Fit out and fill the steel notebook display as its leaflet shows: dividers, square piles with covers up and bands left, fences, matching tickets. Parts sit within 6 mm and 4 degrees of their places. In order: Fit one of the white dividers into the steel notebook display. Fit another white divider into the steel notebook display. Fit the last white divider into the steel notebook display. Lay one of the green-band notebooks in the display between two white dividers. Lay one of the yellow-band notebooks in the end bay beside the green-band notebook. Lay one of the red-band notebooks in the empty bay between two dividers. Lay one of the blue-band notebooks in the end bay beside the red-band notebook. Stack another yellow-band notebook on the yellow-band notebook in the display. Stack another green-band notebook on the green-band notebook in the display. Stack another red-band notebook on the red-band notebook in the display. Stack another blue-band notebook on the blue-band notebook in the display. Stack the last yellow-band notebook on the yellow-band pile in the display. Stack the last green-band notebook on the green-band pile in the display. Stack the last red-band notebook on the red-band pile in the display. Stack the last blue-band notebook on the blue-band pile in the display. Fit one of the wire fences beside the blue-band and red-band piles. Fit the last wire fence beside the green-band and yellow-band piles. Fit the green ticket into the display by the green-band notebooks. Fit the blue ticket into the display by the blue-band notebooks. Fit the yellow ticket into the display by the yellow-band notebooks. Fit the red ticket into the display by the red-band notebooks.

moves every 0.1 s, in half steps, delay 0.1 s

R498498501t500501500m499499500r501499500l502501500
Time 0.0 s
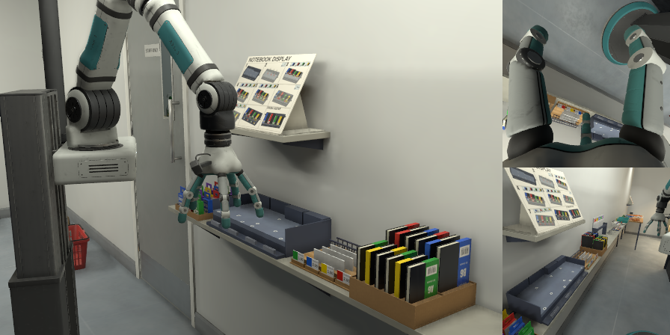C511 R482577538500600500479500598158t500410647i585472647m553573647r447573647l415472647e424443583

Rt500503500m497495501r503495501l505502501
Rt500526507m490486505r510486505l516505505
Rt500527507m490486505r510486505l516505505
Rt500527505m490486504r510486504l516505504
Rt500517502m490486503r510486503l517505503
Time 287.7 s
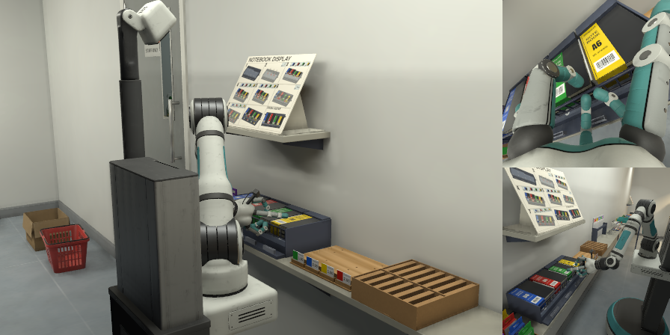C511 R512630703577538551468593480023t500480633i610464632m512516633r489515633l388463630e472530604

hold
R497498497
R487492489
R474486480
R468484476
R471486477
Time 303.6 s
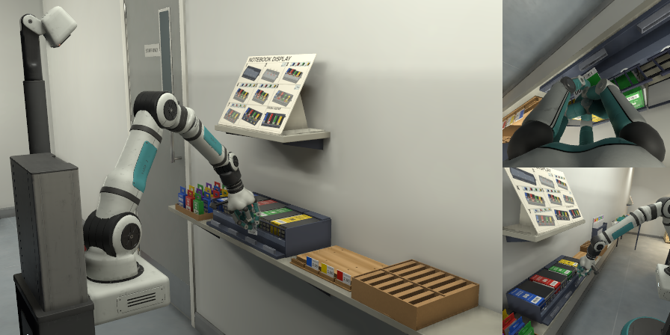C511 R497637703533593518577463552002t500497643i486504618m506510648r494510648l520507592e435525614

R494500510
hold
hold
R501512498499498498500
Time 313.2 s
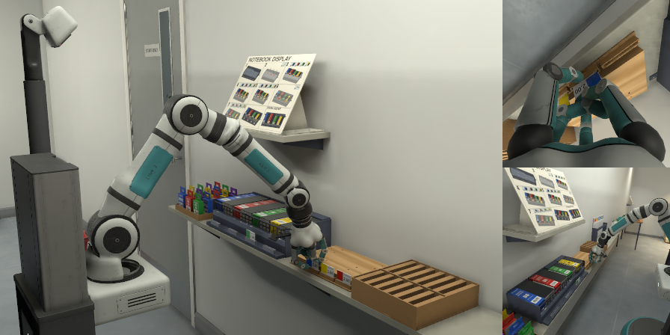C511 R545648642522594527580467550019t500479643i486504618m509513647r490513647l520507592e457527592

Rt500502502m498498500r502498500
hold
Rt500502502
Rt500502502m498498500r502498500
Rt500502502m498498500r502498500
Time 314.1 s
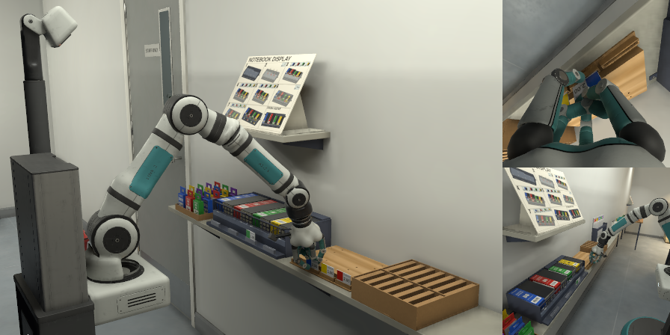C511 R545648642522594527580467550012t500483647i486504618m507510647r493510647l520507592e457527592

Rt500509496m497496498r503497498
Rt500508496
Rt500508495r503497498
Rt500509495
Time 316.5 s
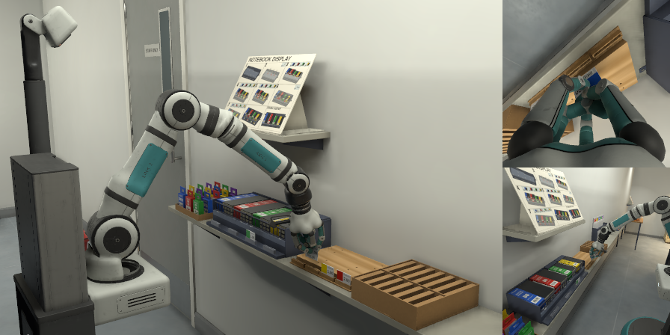C511 R543637643520594526580469550002t500497643i486504618m506510648r494510648l520507592e452523591

R410468573489494511500t500507496
R407470582489496511500t500505497
R411476589489496511500t500503498
R416484594490496509500t500500499
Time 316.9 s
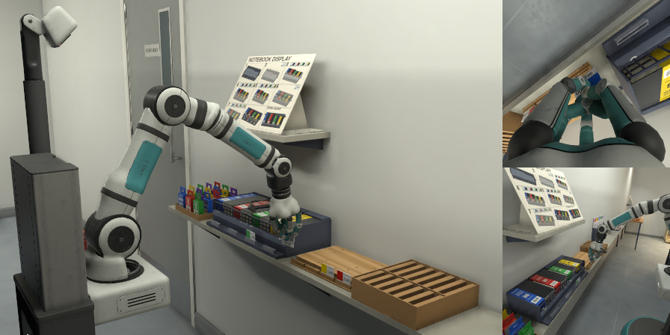C511 R525631659512597519581480555002t500498643i486504618m507510648r494511649l520507592e445521595

R420490599491498505500t500498500
R423494603492500502500t500498500
R427498604492500502500
R430502605494500500500t500502499
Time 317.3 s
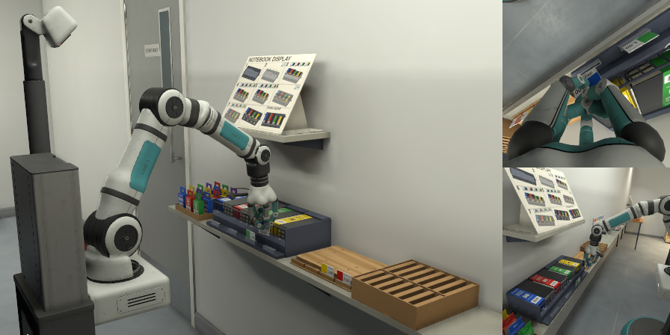C511 R507629682508599511581487558003t500494644i486504618m507509648r494509648l520507592e441523605

R430504607496500495500t500506497
R430504605498500492500t500508496
R428504605498502492500t500509495
R428504605500502492500t500509495
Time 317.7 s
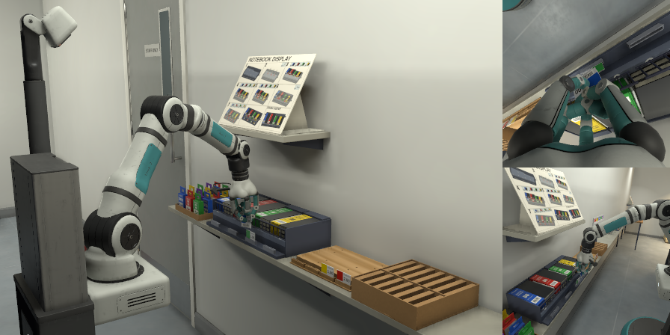C511 R491630706511599506580487558002t500496643i486504618m507509648r494509648l520507592e438529619

R427504604502502491500
R429506603505502488500t500506496
R430510605508502485500t500504497m497496497r503496497
R432514606510502485500t500503498
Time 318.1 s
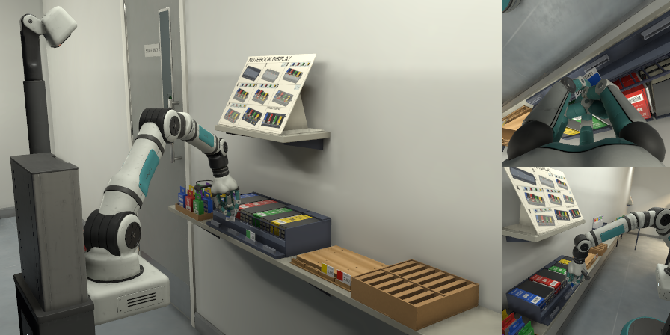C511 R476631730518598506580481557002t500498643i486504618m507511648r494511649l520507592e433539633

R439518607514500484500m497495497
R451520599516500483500t500503498
R462520586517500485500t500502498
R478514554512500490500
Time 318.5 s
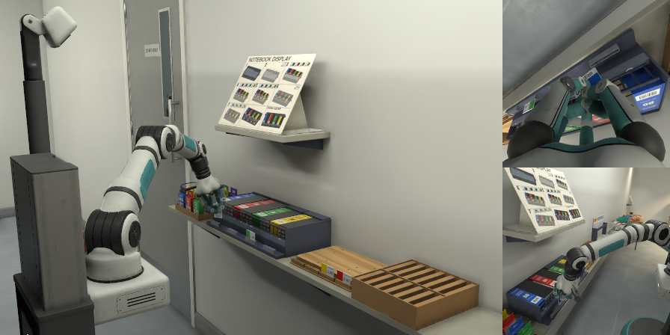C511 R463636753530594514578467554003t500498643i486504618m507511648r494511648l520507592e425554646

R493504519
hold
R501496498
R499498498502500499500
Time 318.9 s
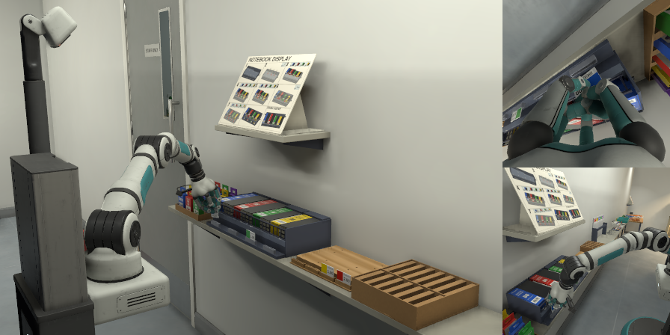C511 R460638761534592518576461552002t500497643i486504618m507510648r494511648l520507592e423560650

hold
hold
hold
hold
R501496496
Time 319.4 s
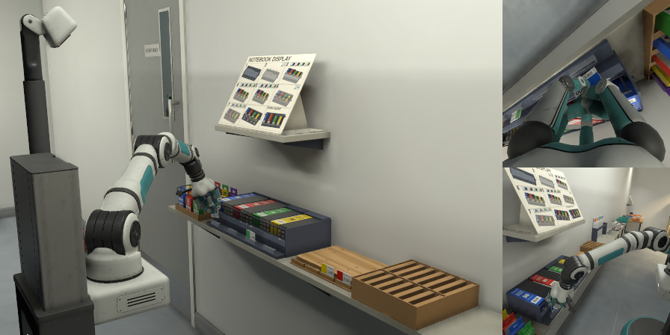C511 R460638761535592519576461551002t500497643i486504618m507510648r494511648l520507592e423560650

hold
R501496496
hold
hold
R501510498
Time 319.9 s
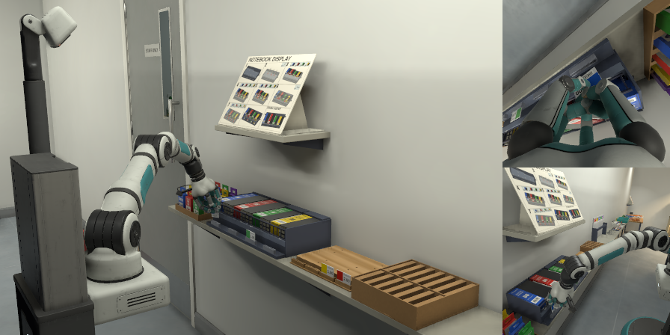C511 R460638761534592519576461551002t500497643i486504618m507510648r494511648l520507592e423559650

R503520497
R503518497502498501500
R501508498
R501502498500500500500
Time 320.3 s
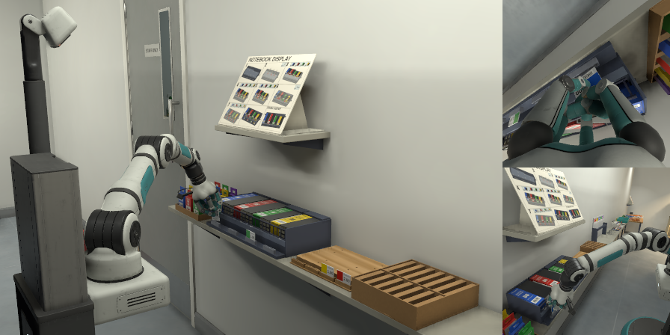C511 R461641761534592519576461552002t500497643i486504618m507510648r494511648l520507592e424560650

R502502499
R501500502
R500502500
R496502501502500501500
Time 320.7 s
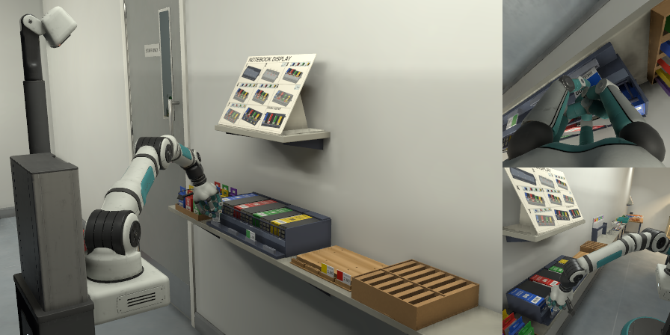C511 R461642761534592519576461552002t500497643i486504618m507510648r494511648l520507592e424562651

R494502502504500501500
hold
hold
hold
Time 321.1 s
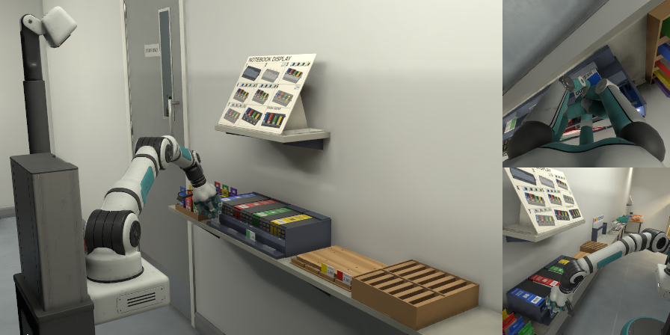C511 R460643762534592521576460551002t500497643i486504618m507510648r494511648l520507592e424561651

R501504496507500502500
R503508495512500505500
R505506495514500504500
R504506493514500504500t500505497
